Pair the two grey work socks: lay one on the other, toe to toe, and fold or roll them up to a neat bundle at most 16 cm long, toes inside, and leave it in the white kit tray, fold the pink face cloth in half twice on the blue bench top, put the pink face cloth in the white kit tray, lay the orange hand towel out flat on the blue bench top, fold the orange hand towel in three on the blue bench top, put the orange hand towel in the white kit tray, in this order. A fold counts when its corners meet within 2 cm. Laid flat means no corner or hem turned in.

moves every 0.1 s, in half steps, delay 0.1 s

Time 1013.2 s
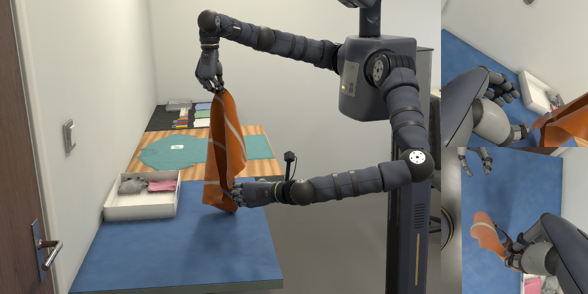C515 R497569687531582548454557432000t514541626i522551626m503550627r488547622l473549609e536534743 L511635635473520594596500528040t515481624i521426625m504425626r488425622l473423609e625614594

hold
hold
hold
hold
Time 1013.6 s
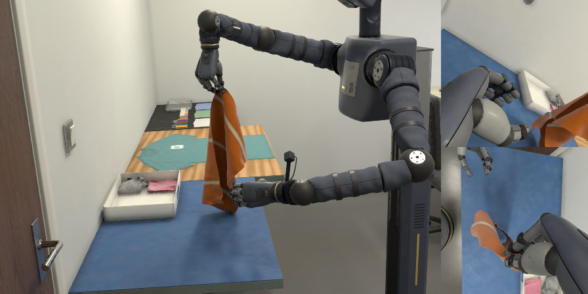C515 R497569687531582548454557432000t514541626i522551626m503550627r488547622l473549609e536534743 L511635635473520594596500528040t515481624i521426625m504425626r488425622l473423609e625614594

hold
hold
hold
hold
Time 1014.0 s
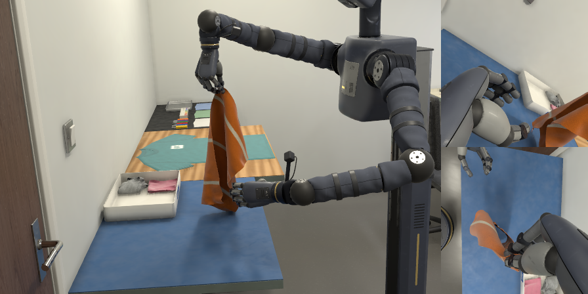C515 R497569687531582548454557432000t514541626i522551626m503550627r488547622l473549609e536534743 L511635635473520594596500528040t515481624i521426625m504425626r488425622l473423609e625614594

hold
hold
hold
R502496501498506503500 L503498502500496500500
R501494503493514508500e495486532 L510496503500492500500
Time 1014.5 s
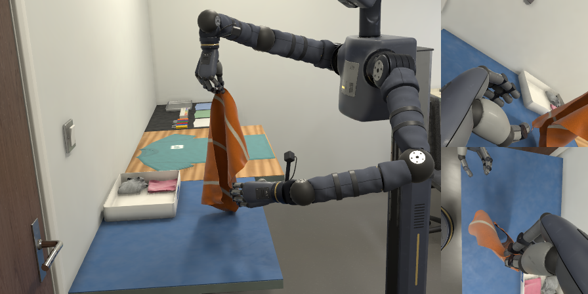C515 R497569687531583547453556432000t514541626i522551626m503550627r488547622l473549609e536534744 L511635635472520594596500529040t515481624i521426625m504425626r488425622l473423609e626614594

R501490505488522512500 L515494506498488499500
R500486507487528514500 L517492507498486499500
R500486507486530515500 L518492508500484500500
R501488505486532515500 L517492507500484500500
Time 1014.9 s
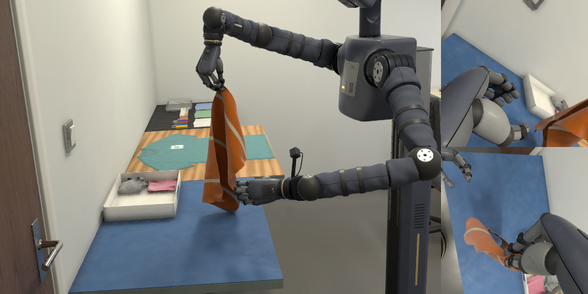C515 R497567688530589533435545439000t514541626i522551626m503550627r488547622l473549609e535531755 L514634636462521590592500539040t515481624i521426625m504425626r488425622l473423609e632612592

R502490504486532515500 L517494507500484500500
R500490504487532514500 L518492508500484500500
R501490505489532515500 L520492509500484500500
R501490505492532514500 L521492512500484500500
